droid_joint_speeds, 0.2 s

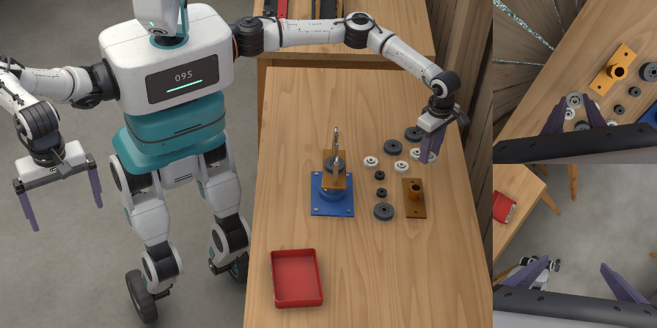R joints -31 138 40 66 127 -104 10, 472 -407 1193, 0 0 -100, 0 -100 0, 128. L joints 90 71 -97 58 -86 85 1, 455 614 883, -1 0 -100, 23 -97 0, 40. Torso joints 347. Camera 1532 -491 2301, -64 31 -70, 45 89 -2

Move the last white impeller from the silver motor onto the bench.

[0.00, 0.00, 0.00, 0.00, 0.00, 0.00, 0.00, 0.00, -0.34, -0.15, -0.02, -0.36, 0.14, -0.33, -0.23, 0.72, 0.000]
